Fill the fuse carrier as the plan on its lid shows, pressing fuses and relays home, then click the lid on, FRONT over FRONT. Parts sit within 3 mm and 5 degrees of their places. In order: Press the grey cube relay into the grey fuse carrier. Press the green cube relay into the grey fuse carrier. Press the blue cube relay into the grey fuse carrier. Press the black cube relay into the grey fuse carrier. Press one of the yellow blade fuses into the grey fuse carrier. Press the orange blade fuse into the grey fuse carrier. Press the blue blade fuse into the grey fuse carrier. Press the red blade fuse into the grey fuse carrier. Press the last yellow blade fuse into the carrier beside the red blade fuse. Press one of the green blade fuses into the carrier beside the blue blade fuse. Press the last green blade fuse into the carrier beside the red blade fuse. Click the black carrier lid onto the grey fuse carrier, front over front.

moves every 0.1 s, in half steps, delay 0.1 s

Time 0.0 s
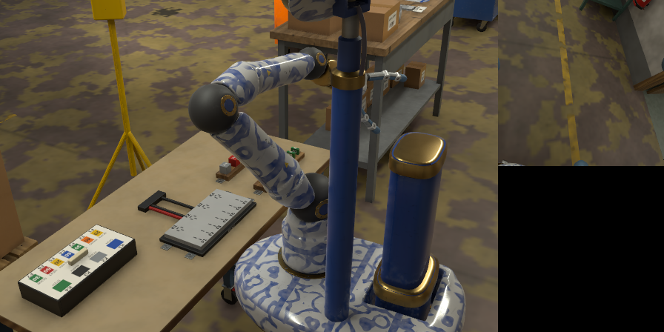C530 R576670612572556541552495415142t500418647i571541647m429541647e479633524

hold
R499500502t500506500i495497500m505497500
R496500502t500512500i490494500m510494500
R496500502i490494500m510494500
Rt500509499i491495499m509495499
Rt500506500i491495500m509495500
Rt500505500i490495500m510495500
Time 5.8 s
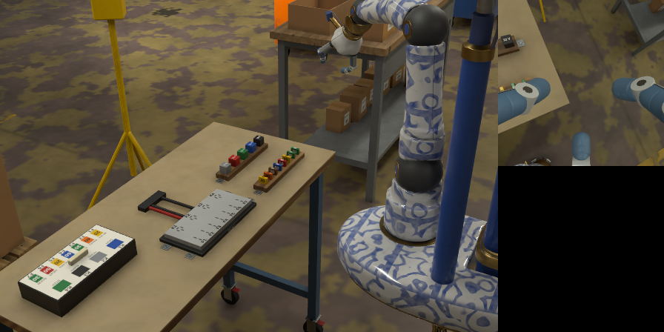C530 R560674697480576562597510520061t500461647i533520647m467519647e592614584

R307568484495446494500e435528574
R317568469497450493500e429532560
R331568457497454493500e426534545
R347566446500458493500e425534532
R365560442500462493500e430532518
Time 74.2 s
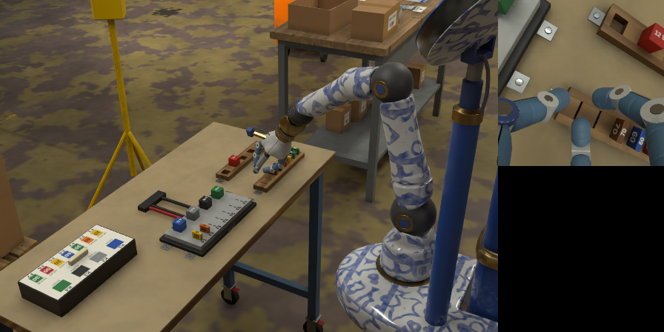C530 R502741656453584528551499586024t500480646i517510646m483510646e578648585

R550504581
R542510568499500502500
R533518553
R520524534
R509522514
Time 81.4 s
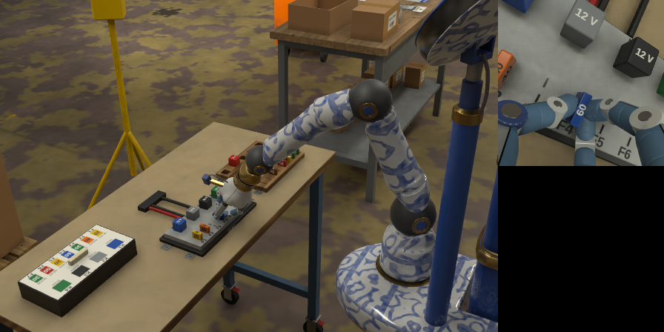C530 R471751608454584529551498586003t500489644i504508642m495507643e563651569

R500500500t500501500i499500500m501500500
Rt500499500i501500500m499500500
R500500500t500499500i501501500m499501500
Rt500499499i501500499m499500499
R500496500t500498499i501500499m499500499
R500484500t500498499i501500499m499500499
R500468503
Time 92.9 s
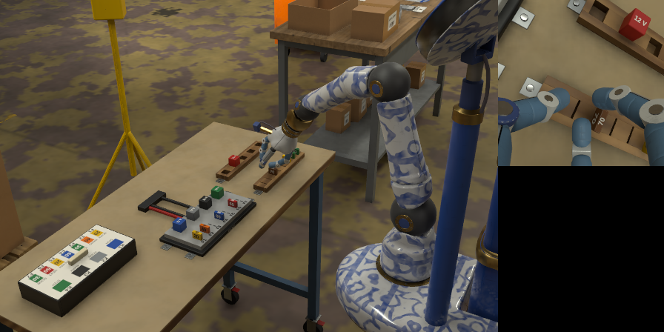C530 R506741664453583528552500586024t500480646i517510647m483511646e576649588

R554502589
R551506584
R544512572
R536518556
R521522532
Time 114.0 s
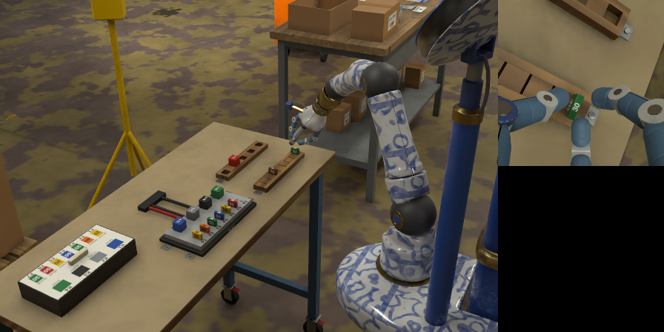C530 R530744702452583529552500586024t500480646i517510647m483510646e576657611

R502518504
hold
R500500500499500502500
hold
hold
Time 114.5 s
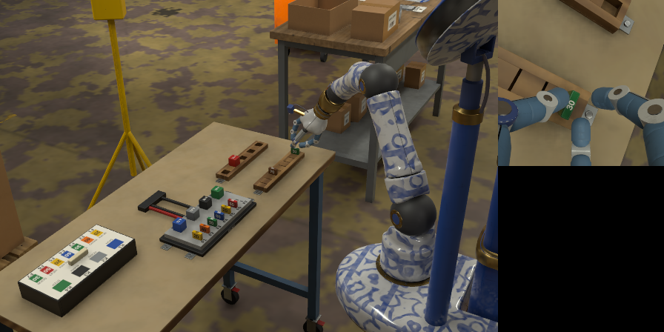C530 R531747703451582529552500586024t500480646i517510647m483510646e576659614

R500512497
R500522497
R500524500500498500500
R500522500t500502500i497498499m502499500
R500514500t500504500i495497499m504498500
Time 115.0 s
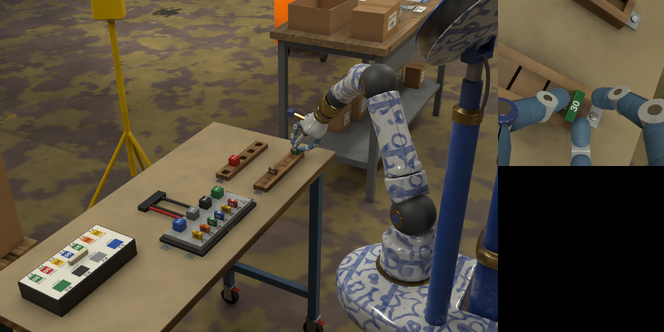C530 R531751703451582529551500586024t500480646i517510647m483510646e576660615

R500508500
Rt500504500i496498500m503498500
R500504500t500504500i496498500m503498500
R500504500t500500501
R500506500t500499500i501500500m503498501
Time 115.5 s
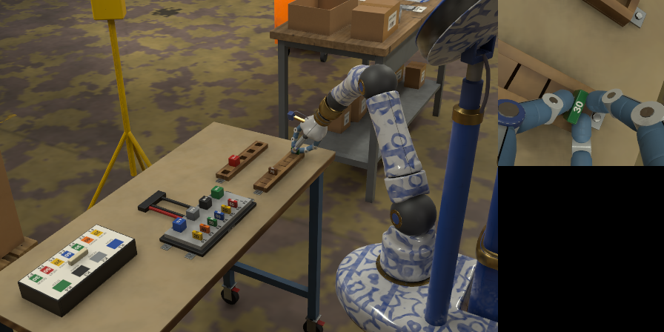C530 R531753703451582529551500586013t500484647i512507647m488507646e576661616

Ri501500500
R498504499m502498501
R498504499m502497501
Rt500517492i481489488m516489488
Rt500532479i464479467m531480468
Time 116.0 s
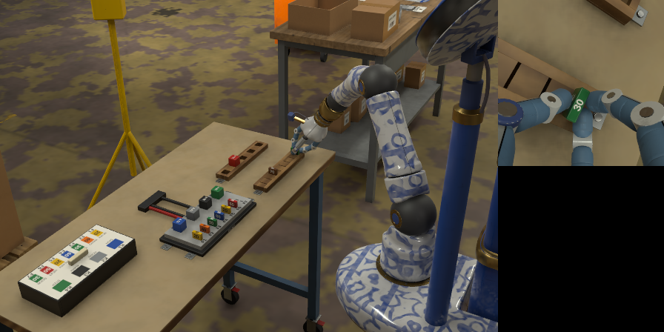C530 R531754703451582529551500586010t500482647i511507646m494505646e576661616

R500496500t500536473i462478459m535478458
R500480500t500530479i468481468m530480467
R498464499t500528481i470482471m529481469
R492452487
R481446472
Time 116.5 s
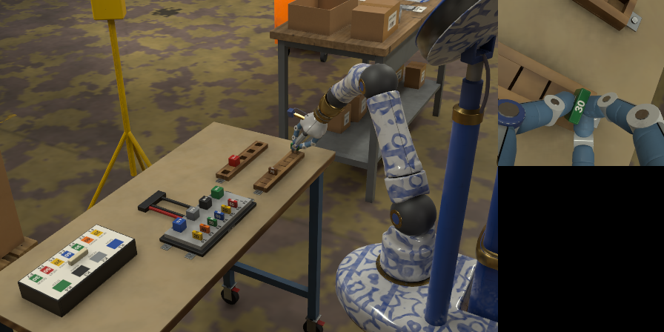C530 R531749703451582529551500586003t500486645i506505644m497505644e576660615

R466456448
R454472427501500498500
R448486415
R446496411
R444500413
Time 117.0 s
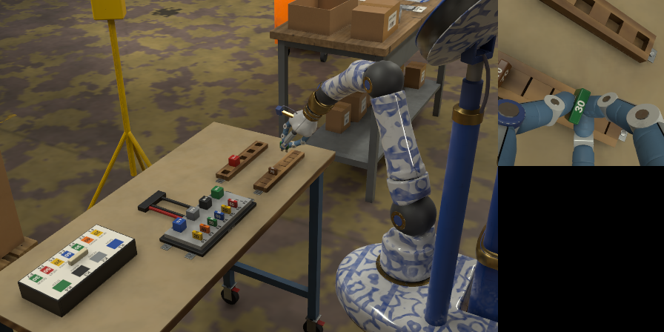C530 R520741686451582530551499586003t500486645i506505644m497505644e576653601

R444500413500500500500
R444498413
R446498411
R446500411
R446500411
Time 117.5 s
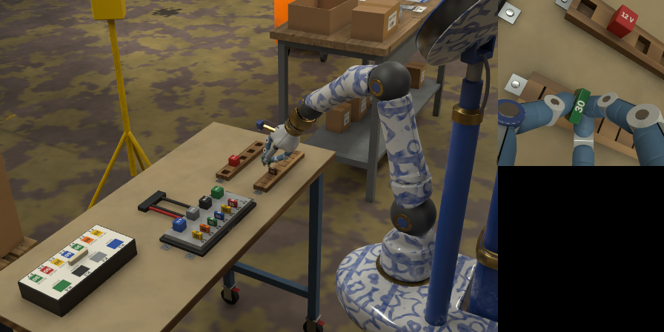C530 R506741665451582530551499586003t500486645i506505644m497505644e577649588

R444500413
R444500413
R447502417
R452504423
R460512436
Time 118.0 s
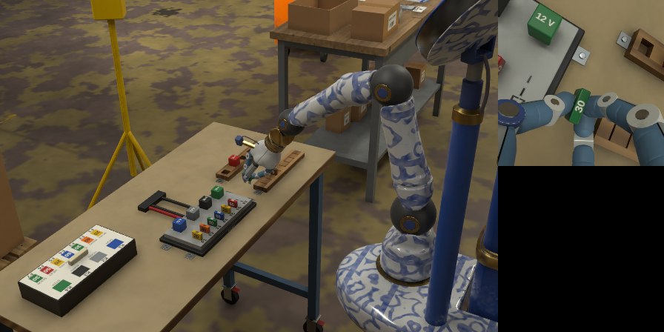C530 R490741640452582530551499586003t500486645i506505644m497505644e577647580

R471520452
R483524473
R495522489
R500512497500500500500
R500504500
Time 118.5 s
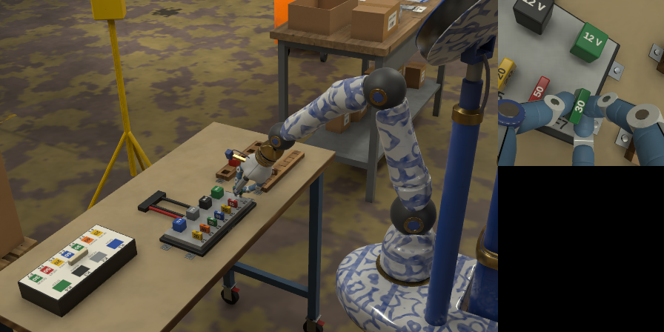C530 R485747631452582530551499586003t500486645i506505644m497505644e572648577

hold
hold
R503502500497504500500
R506504499497506500500
R506506499497504500500
R503508500
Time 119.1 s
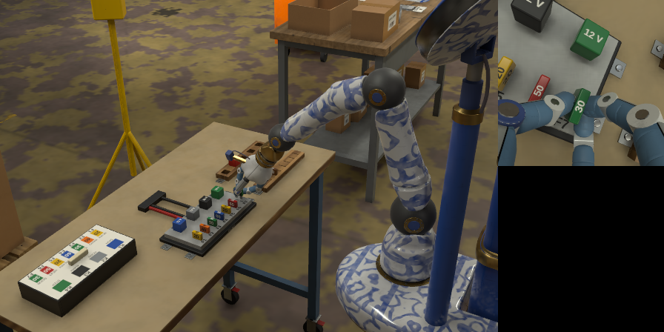C530 R486747631452583530553500585003t500486645i506505644m497505644e572648577

R500510500
R500510500
R500512500
R502512501
Rt500530479i468480467m531479466
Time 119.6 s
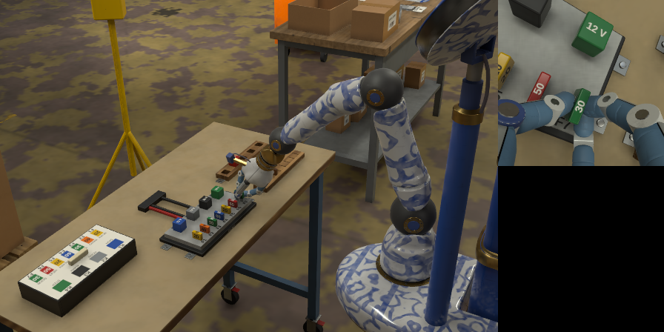C530 R486750631452583530554501584003t500486645i506505644m497505644e571649578

R500508500t500533476i465479461m533478460
R500506500t500536472i462477455m536476454
Rt500537470i461477452m537476451
R500508500
R500516500m537476450
